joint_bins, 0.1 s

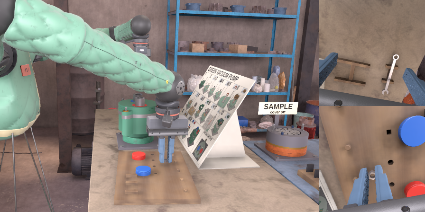R joints -49 113 35 119 96 -69 -51, 639 -441 36, 0 0 -100, -100 -8 0, 12. L joints 99 46 -84 126 -79 96 -96, 593 120 206, 0 0 -100, -6 100 0, 110. Torso joints 547. Camera 508 -1324 389, 12 97 -22, 99 -11 3

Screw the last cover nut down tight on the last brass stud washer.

134 128 130 131 133 122 126 17 128 128 128 128 128 128 128 255 128
